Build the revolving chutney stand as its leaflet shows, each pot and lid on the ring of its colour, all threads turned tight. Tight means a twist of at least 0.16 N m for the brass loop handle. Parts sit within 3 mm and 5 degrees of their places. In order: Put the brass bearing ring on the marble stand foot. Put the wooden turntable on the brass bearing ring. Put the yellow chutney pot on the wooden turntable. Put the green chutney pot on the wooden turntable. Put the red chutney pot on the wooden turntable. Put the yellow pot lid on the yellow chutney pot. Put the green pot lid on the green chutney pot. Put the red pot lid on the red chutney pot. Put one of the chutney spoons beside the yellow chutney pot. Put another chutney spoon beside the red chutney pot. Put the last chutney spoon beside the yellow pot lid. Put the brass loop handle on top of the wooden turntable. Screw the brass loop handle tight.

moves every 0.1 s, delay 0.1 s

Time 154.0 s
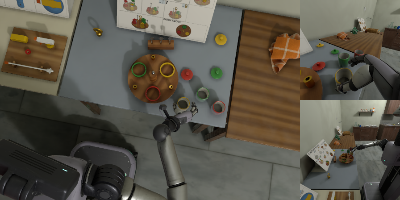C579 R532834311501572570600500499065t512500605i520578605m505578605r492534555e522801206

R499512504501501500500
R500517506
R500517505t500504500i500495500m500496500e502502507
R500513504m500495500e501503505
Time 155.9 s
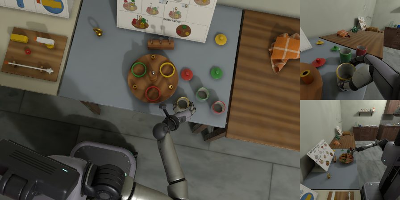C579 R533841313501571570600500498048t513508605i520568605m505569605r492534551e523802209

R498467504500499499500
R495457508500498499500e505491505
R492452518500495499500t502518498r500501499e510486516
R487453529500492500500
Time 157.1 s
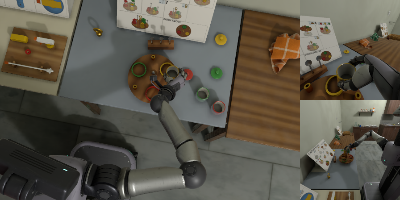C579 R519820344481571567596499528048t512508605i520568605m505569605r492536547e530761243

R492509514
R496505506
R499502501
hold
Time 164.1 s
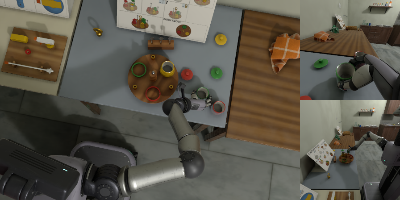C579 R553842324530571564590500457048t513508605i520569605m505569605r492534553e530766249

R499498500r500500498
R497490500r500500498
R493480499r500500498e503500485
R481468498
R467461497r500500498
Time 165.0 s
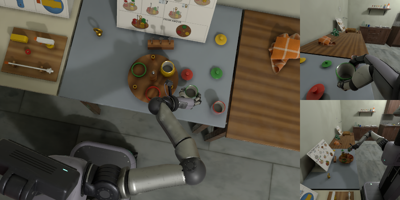C579 R537825322530571564590500457048t513508605i520569605m506568605r492534549e530763244

R435470497
R435470499
R435471505r500501500
R436471511e465463546
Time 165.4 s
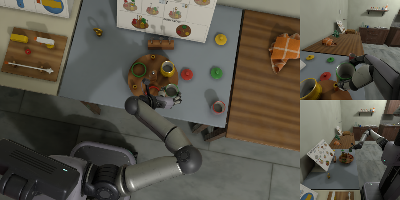C579 R518816321530571564590500457048t513508605i520569605m506568605r492535547e526755252

R439472521e454457548
R444473531e449461546
R452477544e452476544
R462485552
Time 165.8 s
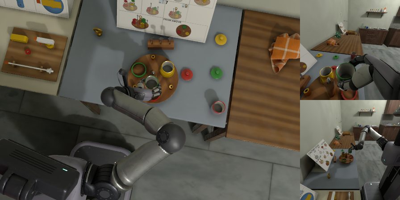C579 R496805328531571564590500457048t513508605i520569605m506568605r492536547e512742268

R472500551
R479515544500499500500
R485525531
R491530520
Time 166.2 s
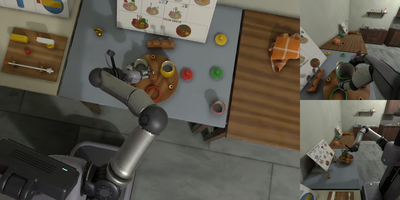C579 R486806345531571563590500457048t513508605i520569605m506568605r492536547e499741282

R495531510
R497532505
R497531503
R498529501
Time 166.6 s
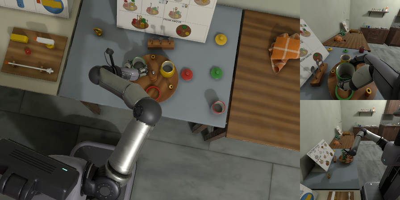C579 R484817349530571563590500457048t513508605i520569605m506568605r492536547e494747289

R499520500
R499511499
R500503499
hold
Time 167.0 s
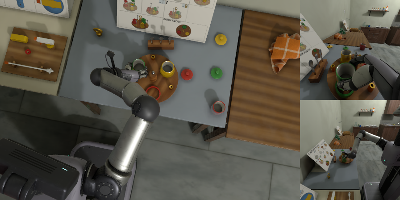C579 R484824350530571563590500457048t513508605i520569605m506568605r492536547e493752291

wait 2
R498502500
R498506500
R498509500
R499510500
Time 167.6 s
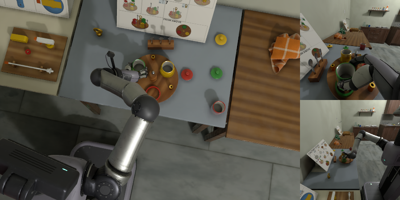C579 R484825350530571563590500457048t513508605i520569605m506568605r492536547e493752292

R499510499
R498510499
R498508499
Rt502518497
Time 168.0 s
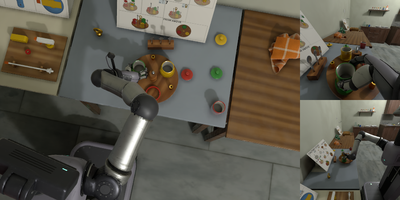C579 R484828350530571563590500457048t513508605i520569605m506568605r492536547e492755293

R499502499
hold
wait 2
Rt500509500i499496500m499495500
Rt499500500i499500500m500499500
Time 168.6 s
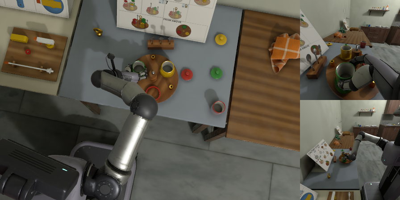C579 R484830350530571564590499457049t514507604i520569605m506569605r492536547e492755293

Rt500498500i500502500m500501500
Rt500498500i500503500m500503500
Rt500497500i500503500m500504500
Rt500498500m500503500
R500499500t500499500r500499502
Rt499501500i500501500r500499504
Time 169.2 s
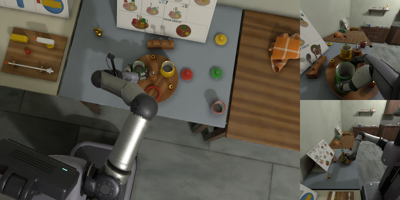C579 R484830350530571563590500457056t514504604i520572605m506572605r492536547e492756294

R499494499t499496500i500506500m500505500r500498505
R498486496r500499505
R496477494r500499504
R496469494r500500503
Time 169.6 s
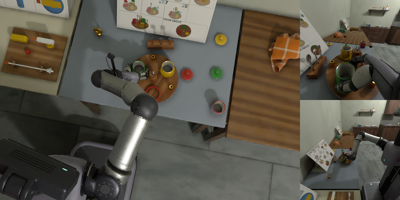C579 R484830350530571563590500457060t513503604i520576605m506575605r492534551e492755293

R498461494
R501452494
R509454486
R522466473500501499500e528481469
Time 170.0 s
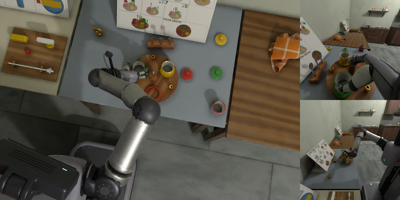C579 R483819348530571564590500457065t513500604i520578605m506577605r492534555e494747289

R535484462
R544500457500502500500
R548509459
R551514463499502500500
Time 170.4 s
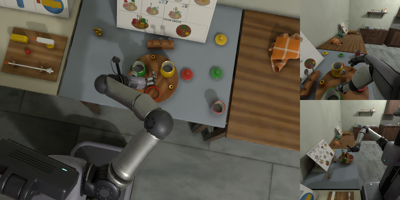C579 R493809337531571563590499457065t513500604i520578605m506577605r492534555e505742277

R553515467499502500500
R555516471
R557516474500502500500
R558516477500502500500
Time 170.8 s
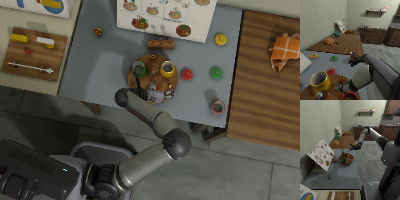C579 R509813326532571562589500455065t513500604i520578605m506577605r492534555e518745262

R559515478e524526450
R559515479500502500500e521531450
R559516480500502500500e517534451
R559517481500502500500e512534456
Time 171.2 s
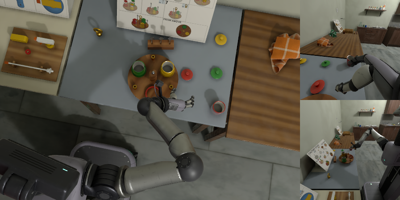C579 R533819318533572562588500453065t513500604i520578605m506578605r492534555e527754245

R557518482500502499500e506520467
R555518483e499495484
R550517484500502499500e494477501
R544515486e492472511
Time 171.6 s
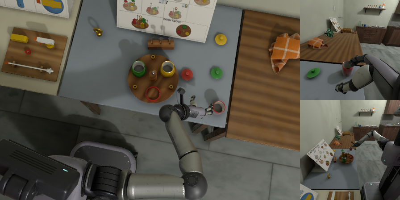C579 R553826312534572561588500452065t513500604i520578605m506578605r492534555e530761232

R535514489e493478515
R527514491500501500500e495487516
R518512494e497492514
R509508497e498495512
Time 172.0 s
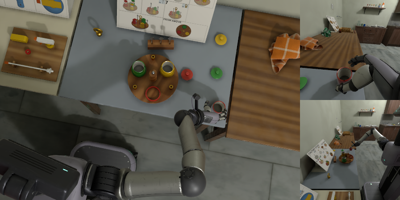C579 R567831308535571561587500451065t513500604i520578605m506578605r492534555e528753236

R503504499e498496509
Re499498505
hold
hold
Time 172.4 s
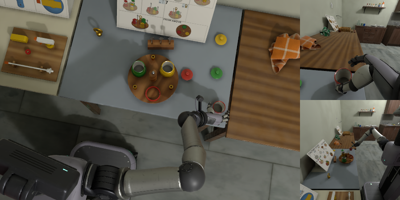C579 R569834307535571561587500450065t513500604i520578605m506578605r492534555e527752240

R500503501
R501508502
R501512504
R501514504
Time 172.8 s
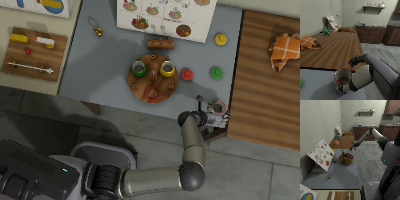C579 R569835307535572561587500450065t513500604i520578605m506578605r492534555e528753240

R501513504
R501511503t500505500i500496500m499496500
R500508502t500506500i500495500m499495500
R500505501m500495500
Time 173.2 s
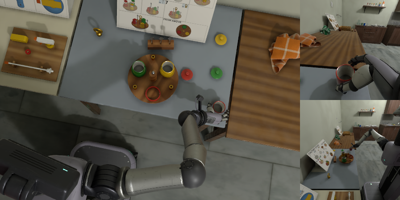C579 R570840309535572560587500450064t513501604i520578605m506577605r492534555e529757242

Rt500505500i500495500m500495500
R499501500t500505500i500495500m500495500
Rt500505500i500495500m500495500
R499500501t499500500i500495500m500499500
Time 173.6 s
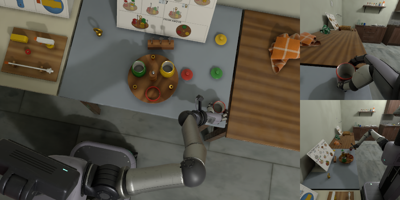C579 R570841309535572561587500450053t513506604i520572605m505571605r492534555e529758243

Rt500504500i500498500m500498500
Rt500512499i500496500m500495499r500500498
R499500500t501519498i499493499m500492498
Rt501519498r500500497
Rt501519498i499491499m500490498
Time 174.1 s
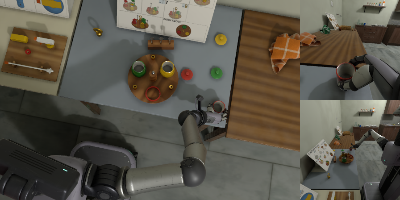C579 R570842309535572561587500450048t513509604i520569605m505569605r492534553e529758243

R499498500r500500498
R496492500r500500498
R491483502r500500498
R477476505500499500500
R463472508500497500500r500500498e494480497
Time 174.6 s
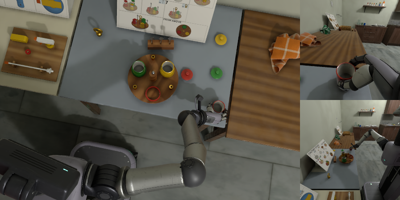C579 R569840309535572561587500450048t513509605i520569605m505569605r492534551e529757242

R450472510500496500500e493481500
R443474512500495500500e492482504
R439476513499495500500r500501499e492484509
R438478514499494500500
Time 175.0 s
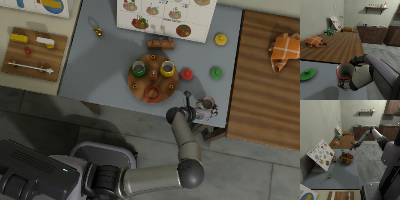C579 R555831312532572562589500454048t513509605i520569605m505569605r492534549e526750242

R437479513499494500500
R437481513500494500500r500501499
R436482513500494500500
R436484513500494500500
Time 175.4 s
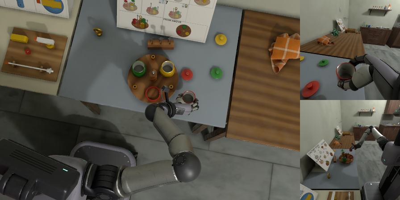C579 R533824316528572563592500460048t513509605i520569605m505569605r492535548e523745248

R439487513500495500500
R443491512500495500500
R451497510500496500500
R460502508500496501500
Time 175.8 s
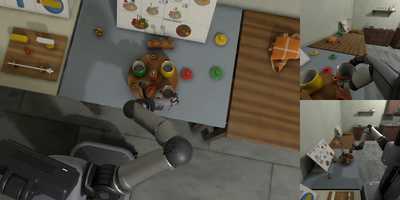C579 R512819321525572565594499465048t513509605i520569605m505569605r492536547e516740260

R471510505500497501500
R480515504
R488514502
R494508501
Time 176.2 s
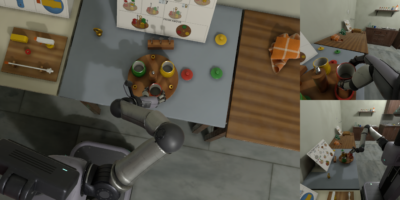C579 R501822323522572566595500469048t513509605i520569605m505569605r492536547e511741269

hold
hold
hold
R498503500
R496507500499500500500
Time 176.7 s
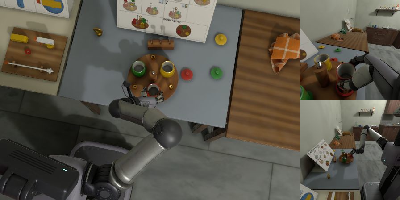C579 R500824323521572566595500469048t513509605i520569605m505569605r492536547e510742272

R496510499
R497511499
R498511499
R499511499
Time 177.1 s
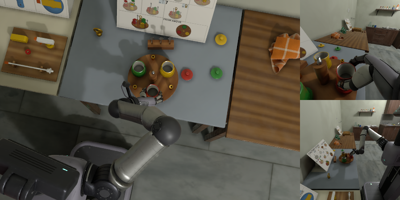C579 R499827323521573565595500469048t513509605i520569605m505569605r492536547e509744274

R499508500
R499505500
R499503500
hold
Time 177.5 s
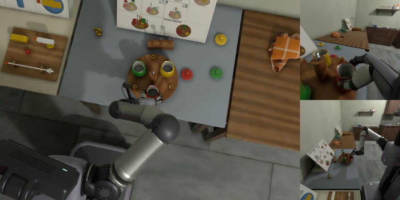C579 R499830323521573565595500469048t513509605i520569605m505569605r492536547e508745276

hold
R499500500
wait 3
Rt500516498i500492500m499492499
Rt500507500i500497500m500497500
Rt500499500i500501500m500501500
Rt500498500i499502500m500502500
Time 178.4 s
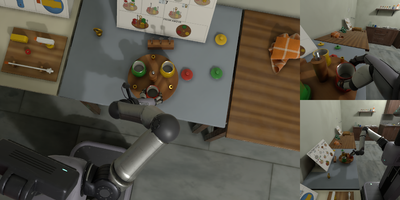C579 R499830323521573565595500469048t514509605i520570605m505569605r492536547e508745276

Rt500497500i499503500m500503500
hold
R499498500t500497500i500503500m500503500
R498493499t499494500i500506500m500506500r500499503
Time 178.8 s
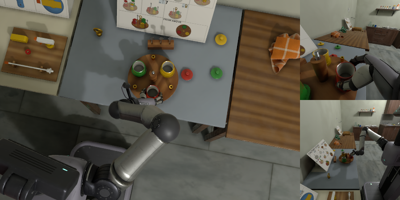C579 R499830323521573565595500469054t514506605i519572605m505572605r492536547e508746276

R498485496t499495500r500498505
R498476495r500499506
R500469496500499499500t499499500r500499505
R511469507500498499500
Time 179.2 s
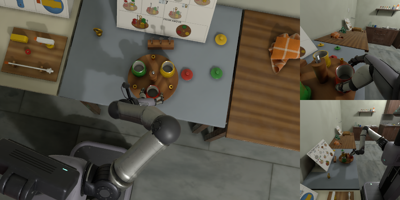C579 R499826322521573565595500469065t513501605i519578605m505578605r492534552e509743273

R526473521500496500500r500500502
R540479533500495500500
R548483538500494500500
R550485540501493500500
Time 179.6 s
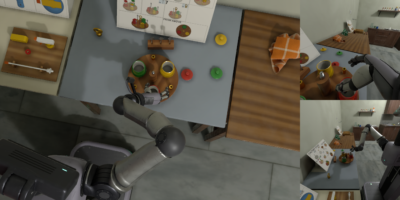C579 R505817327519573566596500473065t513500605i519578605m505578605r492534555e512739264

R550486540501493500500
R546488537501494499500
R540491532501495499500
R531496524500496499500
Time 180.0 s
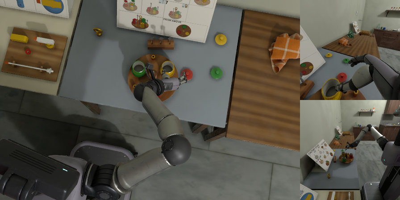C579 R522812341514573567598500480065t513500605i519578605m505578605r492534555e516740259

R522501517500497500500
R512503510
R505502505
hold
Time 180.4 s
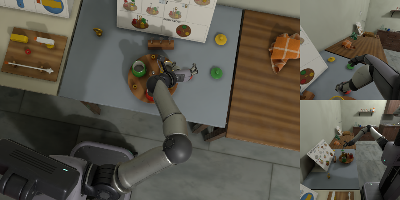C579 R531812348511573568599500484065t513500605i519578605m505578605r492534555e517742260

hold
hold
B500499501
B499493504
B497484508
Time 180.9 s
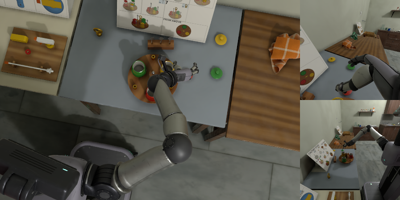C579 R532812349511572568599500484065t513500605i519578605m505578605r492534555e517742261

B494474514
B492466519
B491457523
B491449527
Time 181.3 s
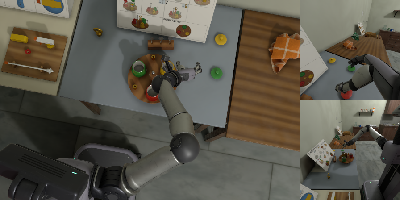C579 R536812349509573568599500488065t513500605i519578605m505578605r492534555e524742261

B490442531
B488437535
B487433537
B487430538
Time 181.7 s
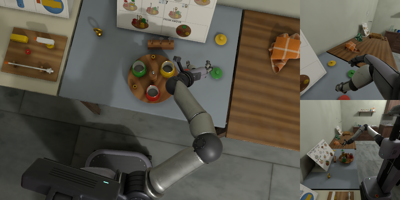C579 R546812350503573569600500496065t513500605i519578605m505578605r492534555e542742261

B487428539
B487427539
B487428539
B487431538
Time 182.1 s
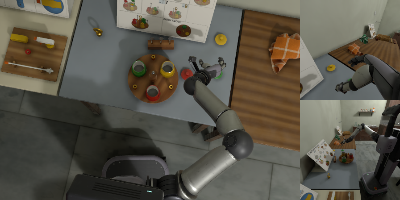C579 R558812353496572569600500506065t513500605i519578605m505578605r492534555e565742264

B488435536
B489439533
B490445529
B491453526
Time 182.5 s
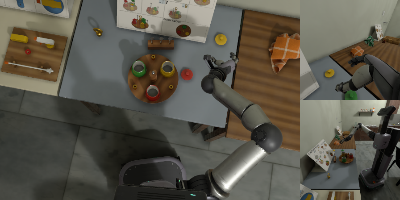C579 R571812357488572568598500518065t513500605i519578605m505578605r492534555e586742269

B492461522
B493469517
B495479511
B498489506
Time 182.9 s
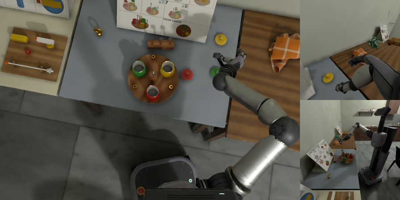C579 R579812360484572567597500524065t513500605i519578605m505578605r492534555e599742274

hold
hold
hold
hold
